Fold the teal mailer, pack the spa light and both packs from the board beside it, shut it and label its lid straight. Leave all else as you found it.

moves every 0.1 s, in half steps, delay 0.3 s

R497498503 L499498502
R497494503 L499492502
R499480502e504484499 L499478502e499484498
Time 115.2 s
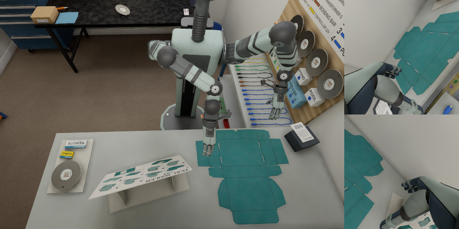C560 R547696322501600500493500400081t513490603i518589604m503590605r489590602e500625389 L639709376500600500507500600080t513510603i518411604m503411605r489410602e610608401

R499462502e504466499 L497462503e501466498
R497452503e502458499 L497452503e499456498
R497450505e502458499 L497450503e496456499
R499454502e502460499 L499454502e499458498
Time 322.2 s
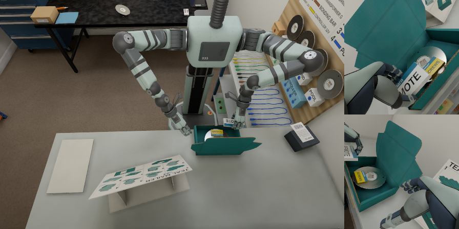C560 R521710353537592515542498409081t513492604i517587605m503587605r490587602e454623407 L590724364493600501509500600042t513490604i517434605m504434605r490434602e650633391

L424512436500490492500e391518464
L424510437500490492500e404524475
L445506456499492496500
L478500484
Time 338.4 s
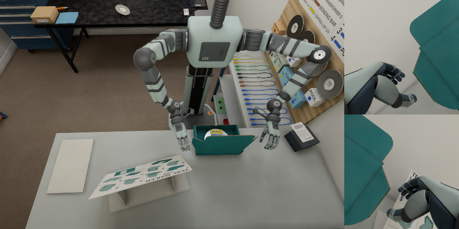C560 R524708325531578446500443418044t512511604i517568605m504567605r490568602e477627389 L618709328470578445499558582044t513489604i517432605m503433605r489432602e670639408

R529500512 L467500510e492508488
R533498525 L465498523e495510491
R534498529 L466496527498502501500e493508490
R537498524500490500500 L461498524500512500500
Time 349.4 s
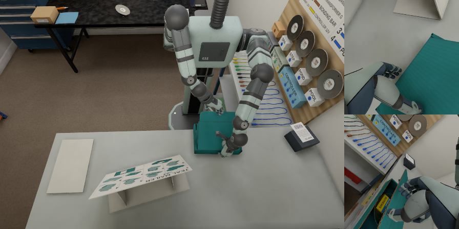C560 R560699370500600502599501487044t513511604i518567605m504567605r490568602e510596404 L572731334500576565512435575080t514507603i518411604m503410605r489410602e600640380

R500568554i500502501 L499498502t499503500
R500570548 Lt499503500
R501572537 Lt499502499
R499568525
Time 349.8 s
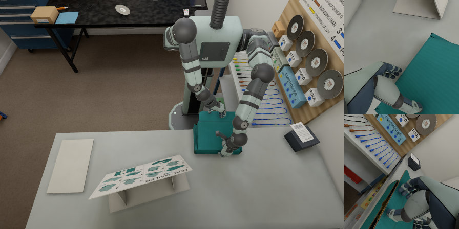C560 R565712375500600500599500489043t513511604i518567605m504567605r490568602e517603397 L572731335500576565512435575080t514506604i518411604m503410605r489410602e600640380

R499564517
R499556511i500499500 Lt500501500
R499546504m500501500
R498538494
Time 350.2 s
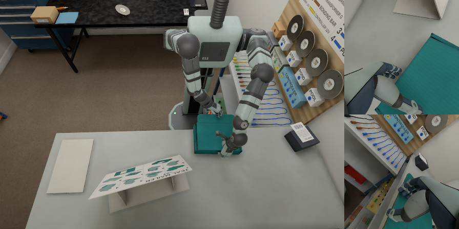C560 R565728383500600500599500489044t513511604i518569606m504567605r490568602e520614390 L572731334500576565512435575080t513510603i518411604m503410605r489410602e600640380

R496536489
R495530485499500502500r500501501
R497522482495500504500r499502502
R496514487495500504500
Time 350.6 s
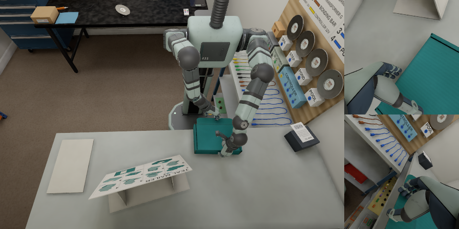C560 R566737383501600499599499489044t513511604i518568606m504568605r490567601e521624385 L572731335500576565512436575080t513511603i518411604m503410605r489410602e600640380

hold
Rr498504502
Rr498505502
Rr497505502
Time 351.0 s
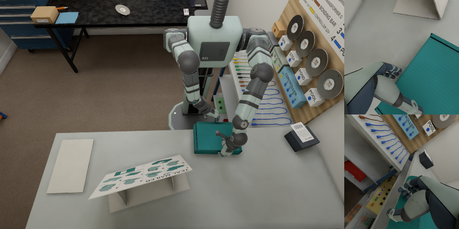C560 R566741381501600496599499490044t513511604i518568606m503568605r491565601e522627384 L572731335500576565512436575080t513511603i518411604m503410605r489410602e600640380

Rr497506503
R496508493
Rr496507503 L502500499
hold
Rr495508502
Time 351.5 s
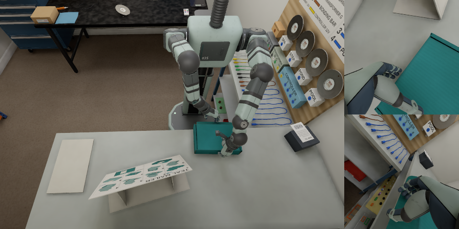C560 R566741381501600496599499490044t513511604i518568606m503568605r491566601e521627384 L572731335500576565512436575080t513511603i518411604m503410605r489410602e600641380

hold
Rr496507501
Rr497505500 L502498501
hold
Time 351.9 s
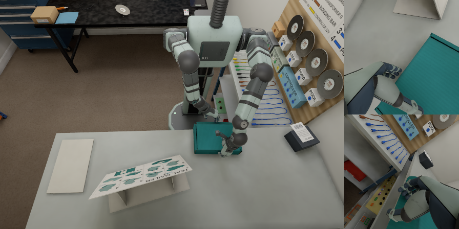C560 R566740381501600496599498490044t513511604i518568606m503568605r490566602e521627384 L572731335500576565512436575080t513511603i518411604m503410605r489410602e600641380

Rr498504500
R499502496
R499490502502502501500r499503500
R500476513507502502500r499502500
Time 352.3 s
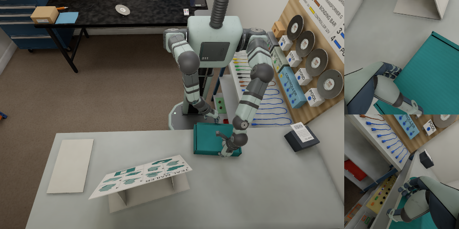C560 R565741381500600496599499490044t513511604i518568606m503568605r488570603e522628384 L572731334500576565512436575080t513511603i518411604m503410605r489410602e600640380

R501468531513500500500
R501466546518500499500r500500499
R501462537524502497500r501498499 L499498504
R500458519527500498500r502497499
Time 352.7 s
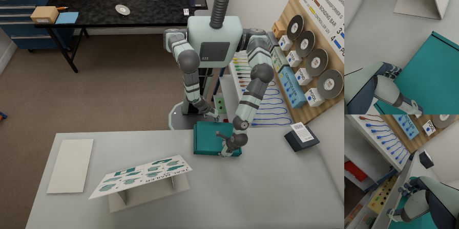C560 R565739382500600498599500489044t513511604i518568606m503568605r488572603e522625384 L572731334500576565512435575080t513511603i518411604m503410605r489410602e600640380

R497456505525500499500r502497500
R499456498518500499500r501498500
R500472500510500499500
R501490502504500499500
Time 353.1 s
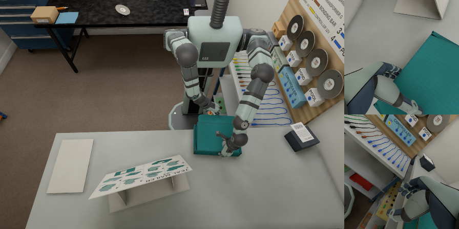C560 R565731390501599515599500489044t513511604i518568606m503568605r488570602e519619387 L572731334500576565512436575080t513511603i518411604m503410605r489410602e600640380

hold
hold
hold
hold
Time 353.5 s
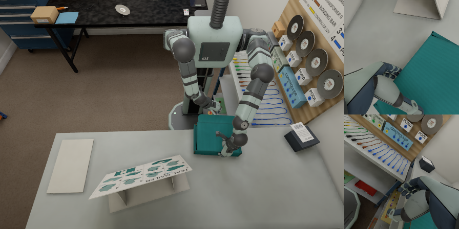C560 R565725390502597524599500489044t513511604i518568606m503568605r489568602e516615388 L572731334500576565512435575080t513511603i518411604m503410605r489410602e600640380

hold
R499500502
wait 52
R499510498502500499500
R500518492
R499510482496500501500
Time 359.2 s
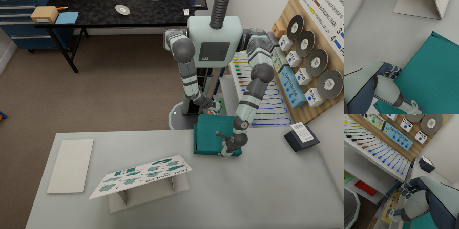C560 R565725390502597524599500489044t513511604i518568606m503568605r489568602e516616388 L572731334500576565512435575080t513511603i518411604m503410605r489410602e600640380

R500500473490500501500
R501500468482500501500
R498504467476502503500
R498512467474502504500 Lm500503500
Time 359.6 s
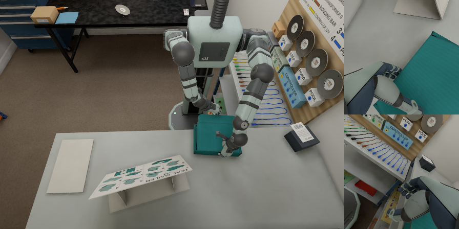C560 R565728388503597524599500489044t513511604i518568606m503568605r489568602e516618387 L572731334500576565512435575080t513511603i518411604m503410605r489410602e600640380

R498520467471502502500 Li500503501
R498522467470502503500 Li500504502m500505501
R499520471470502503500 Li500505502m500506501
R499518475470502503500e511516495 Li500506502
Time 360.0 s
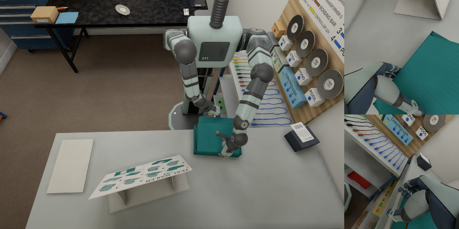C560 R565728382501599511599500490044t513511604i518568606m504568605r491568602e518617388 L572731334500576565512436576080t513511603i518408603m503407605r489409602e600640380

R500514481474502504500r497501501e497518490 Lm500506502r501501500
R500508487484502503500e491512492 Li500506502m500506502
Rr497501500 Lm500507502r501501500
R500498500498502501500r497501500 Li500506502r500501500
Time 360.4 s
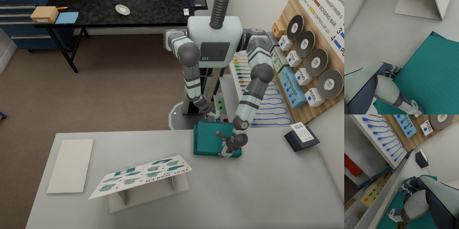C560 R565734374499599486600500490044t513511604i518568606m504568605r491568602e521620387 L572731334500577564512436576080t513511603i518409603m503408604r489409602e600640380

Lm500507501
Li500506502r499500500
Li500507502
Rr499500500 Li500508502m500507501
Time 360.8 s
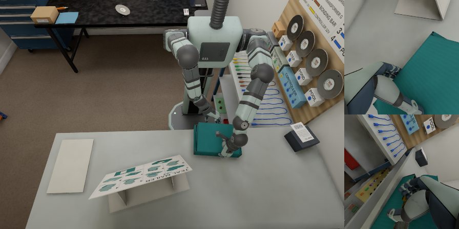C560 R565735373498598479599500490044t513511604i518568606m504568605r489568602e520621386 L572731333500577564512436576080t513510603i518410604m503409605r490410602e600640380

Li500509502
Li500509502
Li500509502
Li500510503
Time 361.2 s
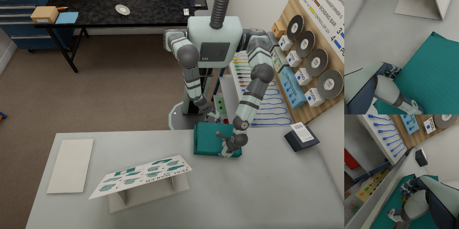C560 R565735373497598479599500490044t513511604i518568606m504568605r489568602e520621386 L572731333500577564512436576080t513510603i518411604m503410605r489410602e600640380

Rr500500499
Li500512503
hold
Lm501503500
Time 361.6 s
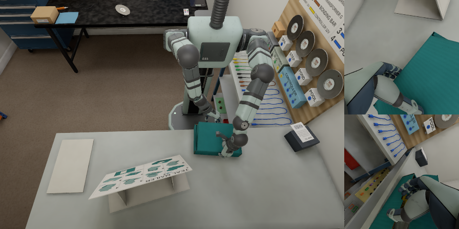C560 R565735373497598479599500490044t513511604i518568606m504568605r489568602e521621386 L572731334500576565512436576080t513510603i518413604m503412606r489410602e600640380

Lm501501500
hold
Rr499501501 Lm500500499
Lm500499500
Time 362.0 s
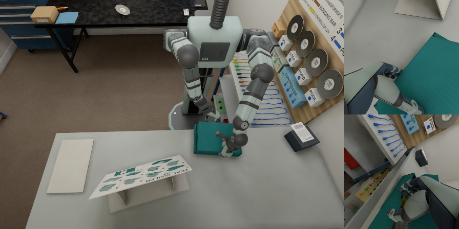C560 R565735373497598479599500490044t513511604i518568606m504568605r490568601e521621386 L572731334500576565512436576080t513510603i518415605m504414606r489410602e600640380

hold
Lm500498500
hold
Rr499499500 Li499509502m500498500
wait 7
Li500509502
Li500508501
hold
Li501508501
L500500508500500500500
L501500510494500500500i500509502
R499498498 L502500512490500501500i500510502
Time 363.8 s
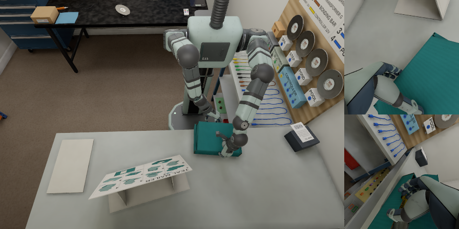C560 R565735373497598479599500490044t513511604i518568606m504568605r490568602e521621386 L572731334500576565512436576080t513510603i517415605m504410605r489410602e600640380

L500502515486500502500i500511502
R499496498 L501504516484500503500
R499494498 L501506518484500503500
L501508516482500503500t499497501
